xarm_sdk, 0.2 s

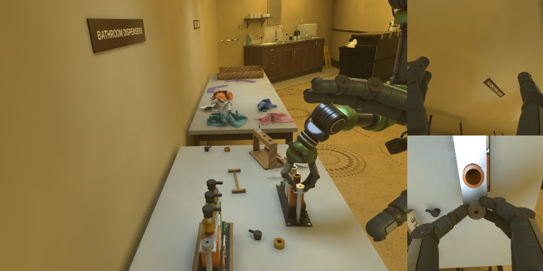R 426 -39 148, 0 0 -100, -100 -1 0, 16, tips 0 -18 143, 12 14 145, -12 18 146. L 512 495 521, 96 28 -8, -25 64 -73, 126, tips 0 75 145, 12 -74 147, -12 -74 147. Base. Camera 625 767 653, 11 -92 -37, -99 -10 -7
right.set_servo_cartesian([426.4, -38.7, 148.2, 179.7, 0.0, -89.3])
right.set_gripper_position(111)
right.move_thumb(0.0, -17.7, 143.4)
right.move_index(11.5, 13.8, 145.2)
right.move_middle(-11.5, 18.1, 145.9)
left.set_servo_cartesian([511.9, 494.8, 521.2, -96.5, 43.1, -78.0])
left.set_gripper_position(850)
left.move_thumb(0.0, 75.2, 145.4)
left.move_index(11.5, -74.1, 146.5)
left.move_middle(-11.5, -74.1, 146.5)
base.move(0.0, 0.0, 0.0)

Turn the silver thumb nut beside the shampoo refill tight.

right.set_servo_cartesian([426.6, -37.2, 148.6, 180.2, 0.0, -101.8])
right.set_gripper_position(12)
right.move_thumb(0.0, 7.1, 130.5)
right.move_index(11.5, -4.2, 136.2)
right.move_middle(-11.5, -4.9, 135.9)
left.set_servo_cartesian([511.5, 495.3, 521.2, -96.7, 43.2, -78.1])
base.move(0.0, 0.1, 0.0)
